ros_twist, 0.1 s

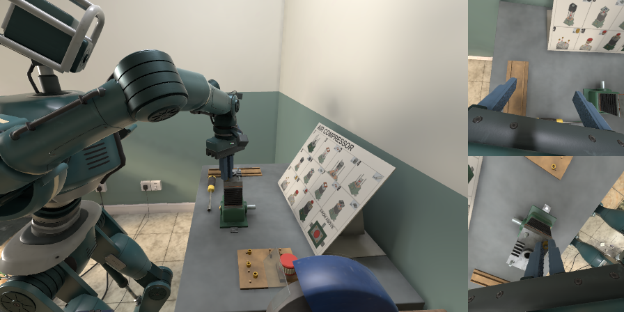R 440 36 176, 0 0 -100, -74 -67 0, 10. L 490 309 212, 49 -9 -87, -18 -98 0, 98. Base. Camera 432 -598 497, 4 92 -38, 100 -5 -1

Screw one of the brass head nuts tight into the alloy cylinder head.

right_twist: {linear: {x: 0.000, y: 0.000, z: 0.000}, angular: {x: 0.00, y: 0.00, z: 0.00}}
right_gripper: {position: 0.020}
left_twist: {linear: {x: 0.000, y: 0.000, z: 0.000}, angular: {x: 0.00, y: 0.00, z: 0.00}}
left_gripper: {position: 0.098}
cmd_vel: {linear: {x: 0.000, y: 0.000}, angular: {z: 0.00}}
